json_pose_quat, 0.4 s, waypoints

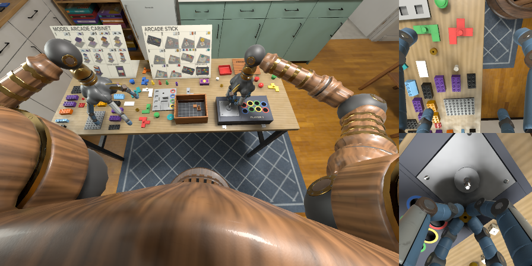R 612 -158 867, -3 3 -100, 98 18 -2, 14, tips 0 -17 175, 17 -2 176, 2 16 175, -17 0 175. L 416 454 969, 0 0 -100, -64 -77 0, 195, tips 0 110 179, 110 0 179, 0 -110 179, -110 0 179. Base. Camera 77 6 1522, 41 4 -91, 11 -99 0
{"right": {"position": [0.612, -0.158, 0.867], "rotation": [0.022, -0.641, -0.767, -0.002], "gripper": 0.014, "thumb": [0.000, -0.017, 0.175], "index": [0.017, -0.002, 0.176], "middle": [0.002, 0.016, 0.175], "ring": [-0.017, 0.000, 0.175]}, "left": {"position": [0.416, 0.454, 0.969], "rotation": [0.000, 0.940, -0.340, 0.001], "gripper": 0.195, "thumb": [0.000, 0.110, 0.179], "index": [0.110, 0.000, 0.179], "middle": [0.000, -0.110, 0.179], "ring": [-0.110, 0.000, 0.179]}, "base": [0.000, 0.000, 0.000]}

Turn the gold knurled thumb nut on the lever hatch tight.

{"right": {"position": [0.613, -0.160, 0.869], "rotation": [0.022, -0.794, -0.607, 0.004], "gripper": 0.000, "thumb": [0.000, -0.003, 0.166], "index": [-0.010, 0.000, 0.156], "middle": [-0.002, -0.008, 0.157], "ring": [0.007, 0.001, 0.158]}, "left": {"position": [0.416, 0.455, 0.969], "rotation": [0.001, 0.941, -0.338, 0.002]}, "base": [-0.001, 0.000, 0.000]}
